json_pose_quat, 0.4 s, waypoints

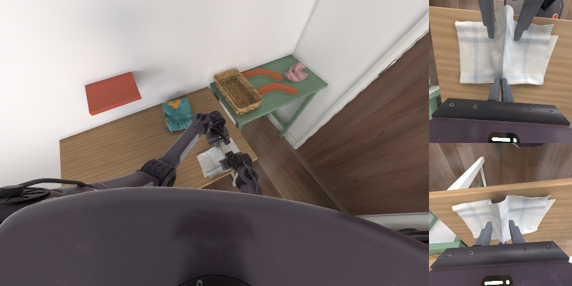R 418 -27 59, 36 23 -90, -54 84 0, 37. L 503 29 61, -7 -5 -100, -54 84 0, 4. Base. Camera 119 6 813, 46 5 -88, 10 -99 0
{"right": {"position": [0.418, -0.027, 0.059], "rotation": [0.213, -0.277, 0.935, 0.063], "gripper": 0.037}, "left": {"position": [0.503, 0.029, 0.061], "rotation": [0.042, 0.282, -0.958, 0.012], "gripper": 0.004}, "base": [0.000, 0.000, 0.000]}

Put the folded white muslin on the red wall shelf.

{"right": {"position": [0.418, -0.027, 0.026], "gripper": 0.051}, "left": {"gripper": 0.006}}
